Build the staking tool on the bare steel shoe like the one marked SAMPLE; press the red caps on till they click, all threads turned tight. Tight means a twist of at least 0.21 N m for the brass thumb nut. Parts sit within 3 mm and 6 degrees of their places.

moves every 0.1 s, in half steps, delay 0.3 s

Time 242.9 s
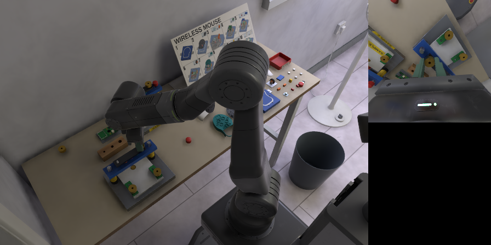C551 R456707394500600500498500400025e522596356

hold
R500500500500492500500
R500500500500452500500
R500498500500410500500
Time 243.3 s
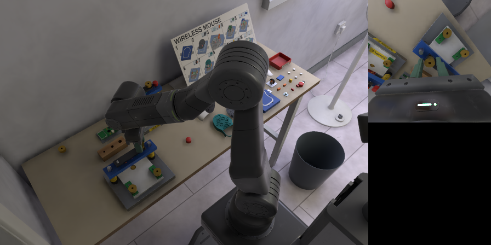C551 R456707394500600500493500400033e522596356

R502498500500392500500
R502498500500388500500
R502498500500388500500
R502498500498388500500
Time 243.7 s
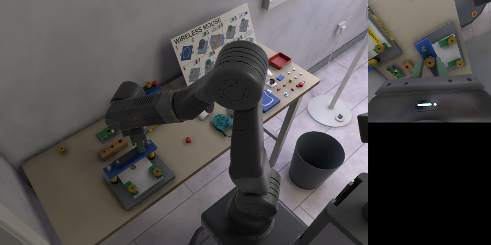C551 R456707394500600500537500407033e522596356

R502500498498388500500
R500500500500388500500
R500500500500388500500
R502498500500388500500
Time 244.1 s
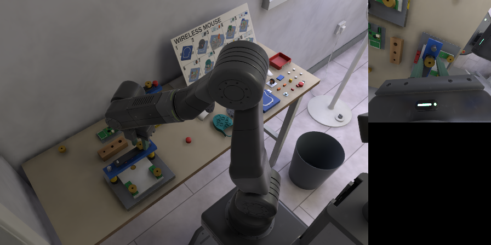C551 R456707394500600500594500466033e522596356

R502498500500388500500
R502498498500388500500
R502500498500388500500
R502500500500388500500
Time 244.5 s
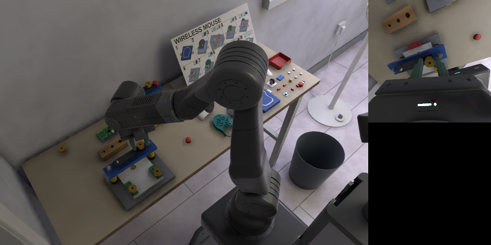C551 R456707394500600500592500539033e522596356

R502498500500388500500
R500498500500388500500
R500500500500388500500
R502500500500388500500
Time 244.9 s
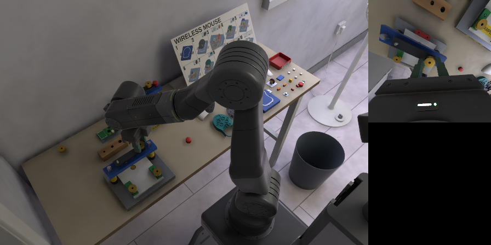C551 R456707394500600500522500598033e522596356

R502498500500388500500
R502498500500390500500
R502500500500390500500
R502500500500388500500
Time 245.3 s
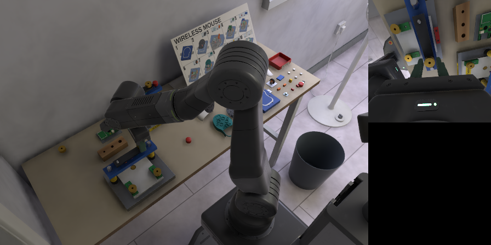C551 R456707394500600500441500581033e522596356

R502498500500388500500
R500498500500388500500
R500498500500388502500
R502500500500396500467
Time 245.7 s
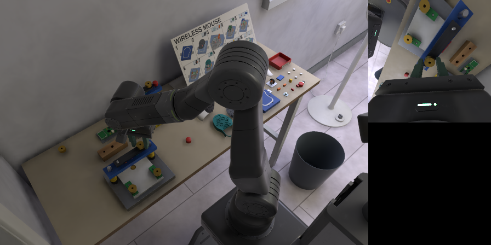C551 R456707394500600500402500521033e522596356

R502500500500434500500
hold
R502498500
R502498498500500500500
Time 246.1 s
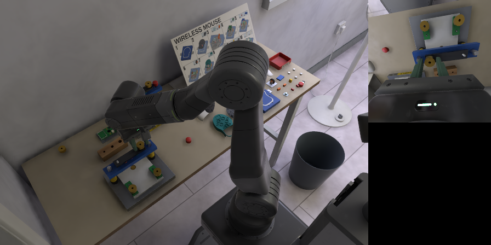C551 R456707394500600500422500438033e522596356

hold
hold
R502498500
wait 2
R502498500500548500500
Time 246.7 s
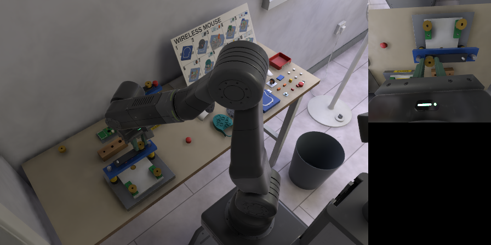C551 R456707394500600500425500434025e522596356

R502498500500596500500
R502498500500614500500
R502498500500614500500
R502498500500614500500
R502498500500616500500
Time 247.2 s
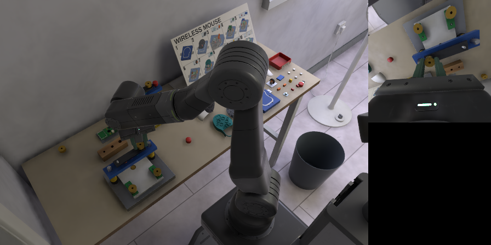C551 R456707394500600500403500475025e522596356

R500498500500616500500
R500498500500614500500
R500498500500614500500
R502498500502614500500
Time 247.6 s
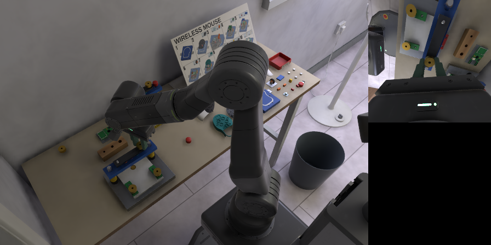C551 R456707394500600500412500548025e522596356

R502498500502614500500
R502498500500616500500
R502498500500616500500
R502498500500614500500
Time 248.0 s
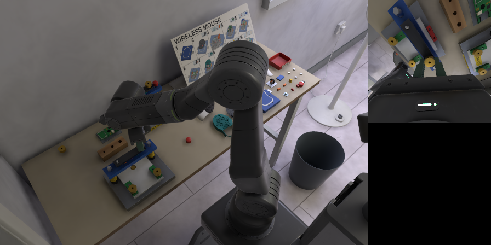C551 R456707394500600500490500600025e522596356

R502498500500614500500
R502498500500616500500
R502498500500616500500
R502498500500614500500
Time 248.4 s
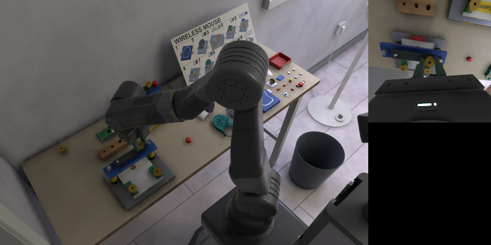C551 R456707394500600500569500572025e522596356

R502498500500614500500
R502498500500614500500
R502498500500616500500
R502498500500616500500
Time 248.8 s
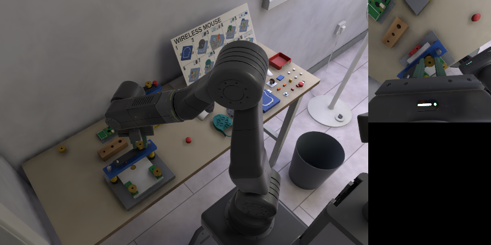C551 R456707394500600500600500504025e522596356

R502500500500614500500
R502500500500606500500
R504498500500568500500
hold
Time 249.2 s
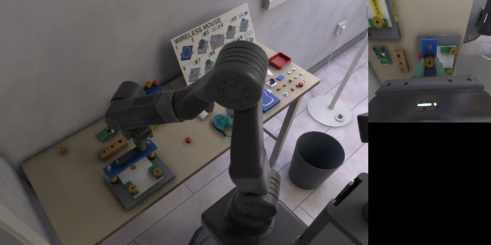C551 R456707394500600500568500426025e522596356

R502498500500504500500
hold
hold
R502498498500500500511
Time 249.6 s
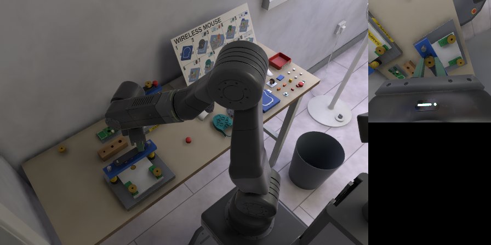C551 R456707394500600500523500403025e522596356

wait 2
R502498500
R502496500
R502484500500498500500
R498472500500496500500
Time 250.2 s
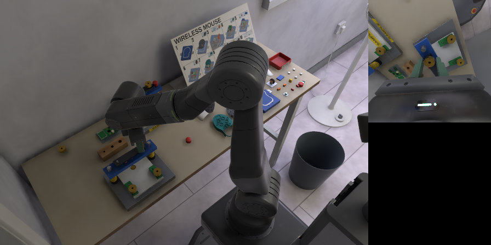C551 R456707394500600500522500403036e522596356

R486470502500486500500
R469478507500474500508
R444492512500456500500
R426508516500438500500
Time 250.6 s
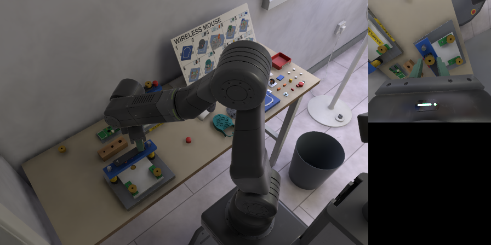C551 R456704394500600500524500403036e523595355

R411518519500428500500
R407522520500424500500
R407524520500420500500
R405524520500420502500
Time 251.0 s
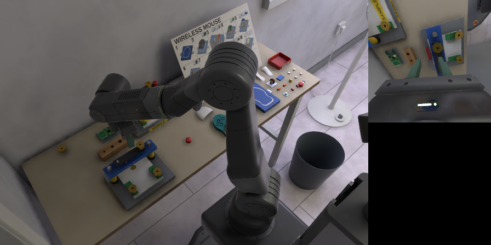C551 R444702396500600500554500416044e515598358

R406524518500422502500
R408524518500422500500
R407522520500420500500
R407522520500420502500
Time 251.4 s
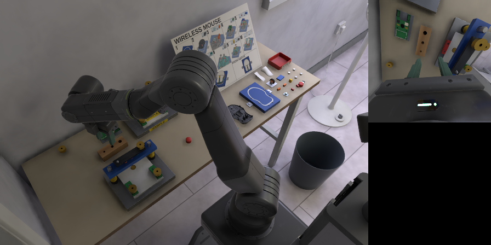C551 R423708401500600500592500460044e496606363

R407522520500422502500
R410524518500422502500
R416524517500428502500
R426526516500436502500
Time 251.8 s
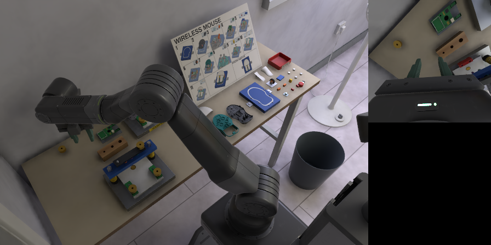C551 R402713405501600500598499519044e479619367

R440530514500448502500
R457534509500462500500
R475532505502478500500
R492526501502490502500
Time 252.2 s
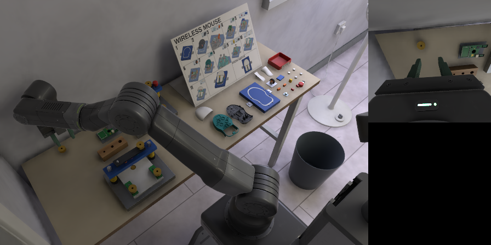C551 R383719409500600500574500567044e464636370

R500514500
hold
R502498500500500500500
hold
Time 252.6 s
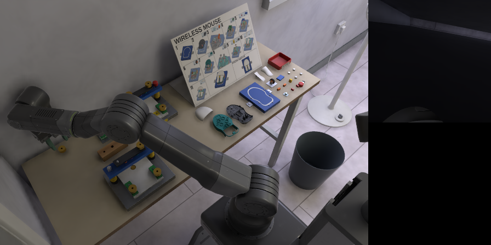C551 R377726411500600500560500580044e458645372

hold
hold
hold
hold
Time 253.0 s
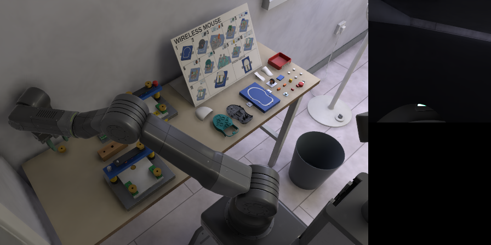C551 R376727411500600500560500580044e458645372

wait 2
R502506498
R500516498
R500528500
R500532500
R502526500
R502516500
hold
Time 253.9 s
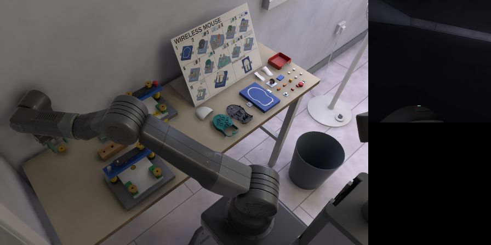C551 R376730410500600500560500580044e457646372

hold
R502498498500500500460
R502498498500500500460
R502498500500500500460
